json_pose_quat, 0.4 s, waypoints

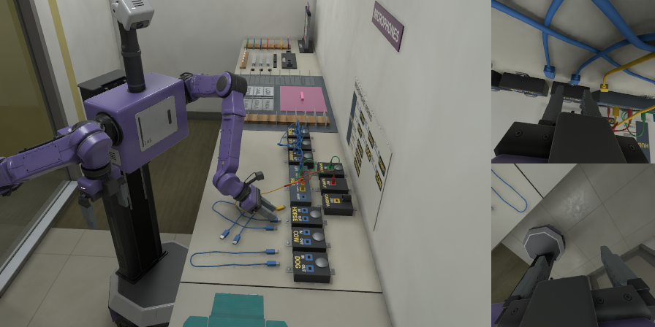R 346 -429 290, 0 0 -100, 0 -100 0, 94. L 575 60 41, 66 39 -64, -51 86 0, 34. Base. Camera 1071 -911 951, -44 71 -54, 85 53 0
{"right": {"position": [0.346, -0.429, 0.290], "rotation": [0.000, 1.000, 0.001, 0.001], "gripper": 0.094}, "left": {"position": [0.575, 0.060, 0.041], "rotation": [0.407, -0.238, 0.875, 0.113], "gripper": 0.034}, "base": [0.000, 0.000, 0.000]}

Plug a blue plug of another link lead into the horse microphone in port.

{"right": {"position": [0.346, -0.428, 0.290]}, "left": {"position": [0.575, 0.060, 0.020], "rotation": [0.407, -0.239, 0.875, 0.112]}}
